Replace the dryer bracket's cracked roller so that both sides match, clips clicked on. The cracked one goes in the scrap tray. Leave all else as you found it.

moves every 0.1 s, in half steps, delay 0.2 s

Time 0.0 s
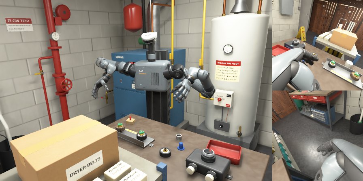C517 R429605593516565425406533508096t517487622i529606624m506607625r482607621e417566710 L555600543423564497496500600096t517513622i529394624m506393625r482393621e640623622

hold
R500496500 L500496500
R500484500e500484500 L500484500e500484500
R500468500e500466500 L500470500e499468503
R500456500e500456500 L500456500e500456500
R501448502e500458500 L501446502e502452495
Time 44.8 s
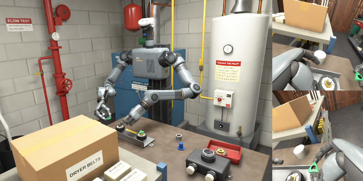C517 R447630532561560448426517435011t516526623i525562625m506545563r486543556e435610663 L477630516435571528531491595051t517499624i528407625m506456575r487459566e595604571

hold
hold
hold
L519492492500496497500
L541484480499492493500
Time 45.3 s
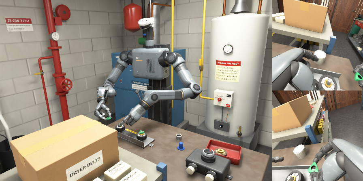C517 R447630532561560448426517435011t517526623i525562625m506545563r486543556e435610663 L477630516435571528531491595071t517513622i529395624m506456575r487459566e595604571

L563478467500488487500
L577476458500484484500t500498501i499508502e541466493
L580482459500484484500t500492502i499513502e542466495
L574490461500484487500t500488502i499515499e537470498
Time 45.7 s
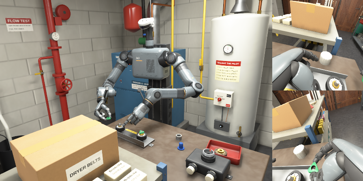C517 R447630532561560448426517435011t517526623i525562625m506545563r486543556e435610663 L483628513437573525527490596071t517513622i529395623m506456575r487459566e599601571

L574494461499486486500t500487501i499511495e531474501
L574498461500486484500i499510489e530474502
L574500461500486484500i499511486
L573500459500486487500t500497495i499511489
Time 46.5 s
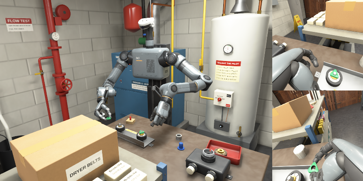C517 R447630532561560448426517435011t517526623i525562625m506545563r486543556e435610663 L518624494450586512501487599036t517493620i527425609m506456575r487459566e613589571

L574498461499486486500t500494501i499509497m500500499r500500499
L574500461500486484500t500497499i500501500m500500501r500500501e513476497
L571498461500486484500t501493497i500506498m500500499r500500499e511474494
L571498461500484487500t500500498i500496501m500500501r500500501e509476495
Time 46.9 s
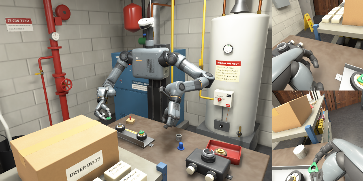C517 R447630532561560448426517435011t517526623i525562625m506545563r486543556e435610663 L532624487458590507490488599023t517482608i526428609m506456575r487459566e616585571

L571500461500484487500
L574500461500486484500
L574500461500486484500
L571500461499486486500
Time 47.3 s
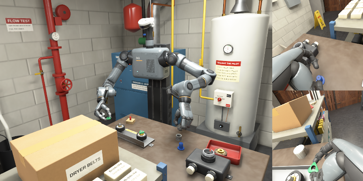C517 R447630532561560448426517435011t517526623i525562625m506545563r486543556e435610663 L550625477468595502476489597019t517478607i526430608m506456575r487460567e618580570

L571500461499486486500
L571498461499486486500
L573498459499484486500
L571500461500484484500
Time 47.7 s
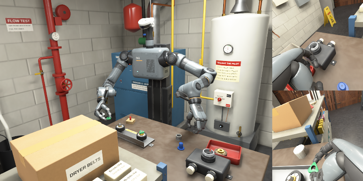C517 R447630532561560448426517435011t517526623i525562625m506545563r486543556e435610663 L566625468478598500466493594021t517480608i526428609m506456575r487460567e618578569

L570506462500486484500
L566512464499486486500
L562528465499484486500
L555544469500484484500
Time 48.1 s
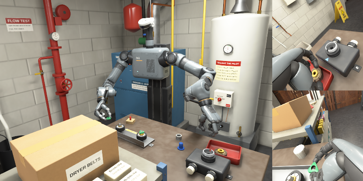C517 R447630532561560448426517435011t517526623i525562625m506545563r486543556e435610663 L580625460488599498456496590021t517480608i526428609m506456575r487459567e615576566

L541548477500488487500
L524540486500490490500
L511524494498494494500
hold
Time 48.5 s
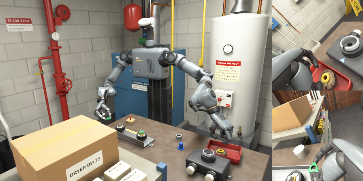C517 R447630531561560448426517435011t517526623i525562625m506545563r486543556e435610663 L594633453499600498446501584021t517480608i526428609m506456575r487459567e609579562

hold
hold
hold
L500504500
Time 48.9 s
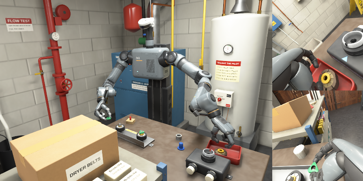C517 R447630532561560448426517435011t517526623i525562625m506545563r486543556e435610663 L596636452502600497444504582021t517480608i526428609m506456575r487459567e607581561

L499508498
L497510500
L496510498
L496510498e497498497
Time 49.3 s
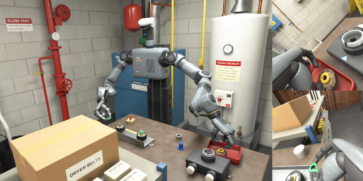C517 R447630532561560448426517435011t517526623i525562625m506545563r486543556e435610663 L596637452502600497443504582021t517480608i526428609m506456575r487459567e607581561

L497510500
L500508500
L497510500
L497510500
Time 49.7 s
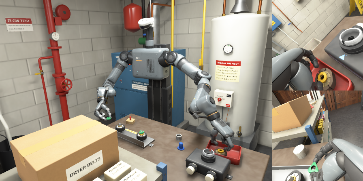C517 R447630531561560448426517435011t517526623i525562625m506545563r486543556e435610663 L595639451502600497444504582021t517480608i526428609m506456575r487459567e606581561

L500512500
L500512500
L500510500
L500510500
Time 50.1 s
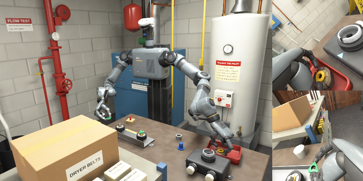C517 R447630532561560448426517435011t517526623i525562625m506545563r486543556e435610663 L595642451502600497444504582021t517480608i526428609m506456575r487459567e605582561

L500510500
L498510501
L500510500
L501512502
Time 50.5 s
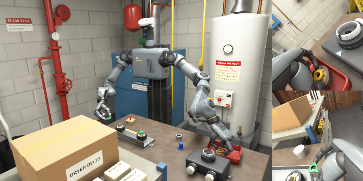C517 R447630532561560448426517435011t517526623i525562625m506545563r486543556e435610663 L595644451502600497444504582021t517480608i526428609m506456575r487459567e604583560

L500498500
L500498500
hold
Rt500507498
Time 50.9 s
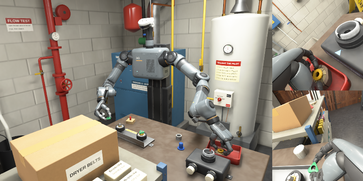C517 R447630532561560448426517435011t517526623i525562625m506545563r486543556e435610663 L595644451502600497444504582021t517480607i526428609m506456575r487459567e604583560

hold
hold
hold
L500498500
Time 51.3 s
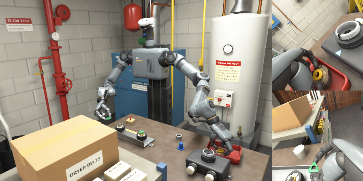C517 R447630532561560448426517435011t516526623i525562625m506545563r486543556e435610663 L595644451502600497444504582021t517480607i526428609m506456575r487459567e604583561

L500494500t500497500i500502500
Lt500495500i500505500
hold
Lt500497500i500505500
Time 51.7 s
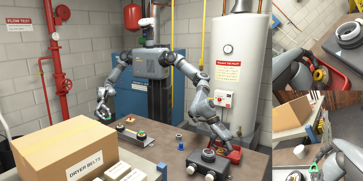C517 R447630531561560448426517435011t515526623i525562625m506545563r486543556e435610663 L595644451502600497444504582020t517479608i526428609m506456575r487459567e604583561

Li500505500
Rt503507499 Lt500498500i500505500
Lt500498500i500505500
Lt500500499i500501500
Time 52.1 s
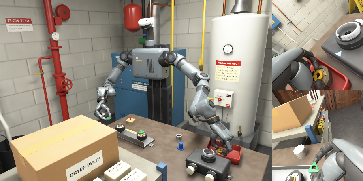C517 R447630532561560448426517435011t515526623i525562625m506545563r486543556e435610663 L595644451502600497444504582012t517474608i526435609m506456575r487459567e604583561

L500500500t501498499i500502499m500500497r500500498
Li500502498r500500497
Lt500496499i499504498m500500497
Lm500500497r500500497
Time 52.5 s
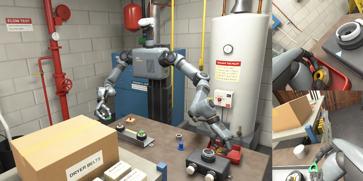C517 R447630532561560448426517435011t517526623i525562625m506545563r486543556e435610663 L595643451502600497444504582011t518474607i525436609m506456574r487459566e604583560

Lm500500497r500500497
Lm500500497r500500497
Lm500500497r500500497
L500498500
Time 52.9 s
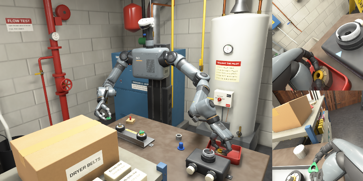C517 R447630532561560448426517435011t517526623i525562625m506545563r486543556e435610663 L595643451502600497444504582010t517473607i526436609m506456570r487459562e604583560

L500488500m500500497r500499498
L498472501
L488450507500506500500
L470434517500514500500
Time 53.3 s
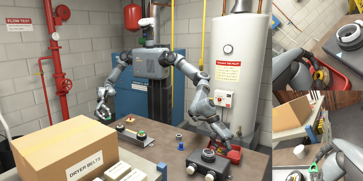C517 R447630531561560448426517435011t517526623i525562625m506545563r486543556e435610663 L594642451502600497444504582010t517473607i525437609m506456566r487459559e604583560

L447432530501526502500
L429442542501534502500
L415458548501538502500e535476518
L408476551503540503500e526482513
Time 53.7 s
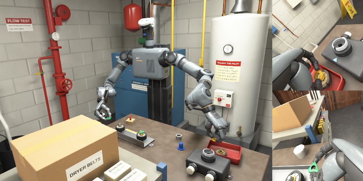C517 R447630532561560448426517435011t517526623i525562625m506545563r486543556e435610663 L586629456501600497455503589010t517473607i525437609m506456566r487458559e611578563

L403490552503540503500e516492510
L403498552503538503500e509500508
L403500552501538502500e504502505
L402502553501538502500e498504501
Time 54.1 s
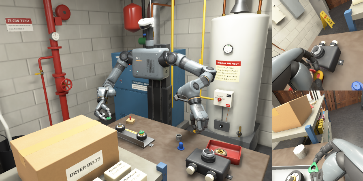C517 R447630532561560448426517435011t517526623i525562625m506545563r486543556e435610663 L566624467499600497483502598010t517473607i525437609m506456566r487458559e617575566

L402500553503538503500
L402500553503538503500
Rt500507499 L403500552501540504500
L403500552501540504500
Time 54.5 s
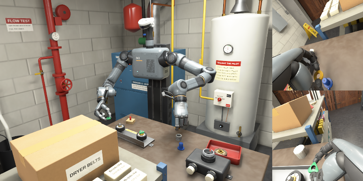C517 R447630532561560448426517435011t517526623i525562625m506545563r486543556e435610663 L546624478497600499511501599010t517473607i525437609m506456566r487458559e616576566

L405500554503538503500
L405498554501538502500
L403500555501538502500
L402502553501538502500
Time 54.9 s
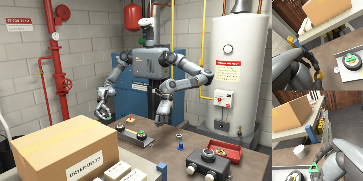C517 R447630532561560448426517435011t516526623i525562625m506545563r486543556e435610663 L525624490495600501539501592010t517473607i525437609m506456566r487458559e612579564

L402500553501538504500e460512479
L403500552501538504500
L405500554503538503500
L405500554501538502500
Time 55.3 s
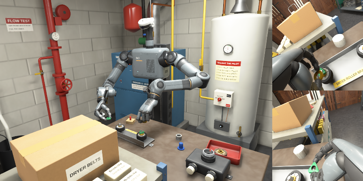C517 R447630532561560448426517435011t515526623i525562625m506545563r486543556e435610663 L504624502495600503563501577010t517473607i525437609m506456566r487458559e604582560

L405500554500538503500
Rt503507498 L408502551500538503500
L416508545501534502500
L428516538503528503500
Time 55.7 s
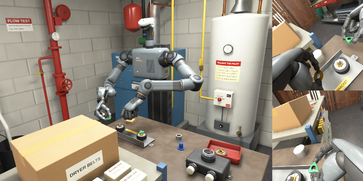C517 R447630532561560448426517435011t515526623i525562625m506545563r486543556e435610663 L483625513495600505583502556010t517473607i525437609m506456566r487458559e592585556

L452520526501520502500i500505498r500499499
L476522514501510502500
L492524506500504503500
L500530503
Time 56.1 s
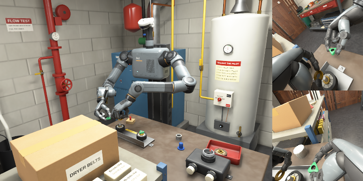C517 R447630532561560448426517435011t517526623i525562625m506545563r486543556e435610663 L470628520495600507591502541010t517473608i525437609m506456566r487458559e581587553

L501520502
L500506500
hold
hold
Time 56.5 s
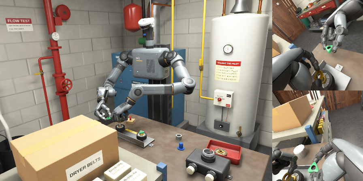C517 R447630531561560448426517435011t517526623i525562625m506545563r486543556e435610663 L469633521494600507592503539010t517473608i525437609m506456566r487457558e580590555

L499500498497500493500
L497502500493500488500
L496502498492500486500
L496502498493500488500
L499498498495500494500
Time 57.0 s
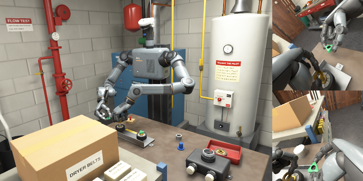C517 R447630531561560448426517435011t517526623i525562625m506545563r486543556e435610663 L469633520498600504592500539010t517473608i525437609m506456566r487457558e578589554

hold
hold
L500500500
hold
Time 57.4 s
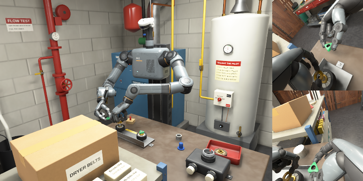C517 R447630532561560448426517435011t517526623i525562625m506545563r486543556e435610663 L469633520504600501592496539010t517473608i525437609m506456566r487457558e576588553

L498504501
L498508501
Rt500507499 L500510500
L502508499
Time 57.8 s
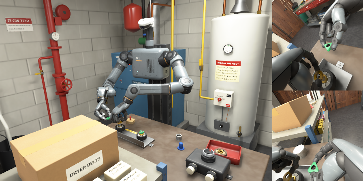C517 R447630532561560448426517435011t517526623i525562625m506545563r486543556e435610663 L469634520504600501592496539010t517473608i525437609m506456566r487457558e576588553

L502508499
L500508500
L500498500
hold
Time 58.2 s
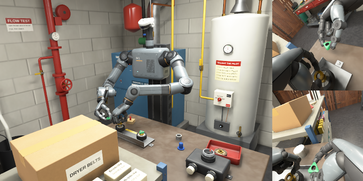C517 R447630532561560448426517435011t516526623i525562625m506545563r486543556e435610663 L469635520504600501592496539010t517473608i525437609m506456566r487457558e576589554

hold
hold
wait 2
Rt503507498 L500502500
L500504500
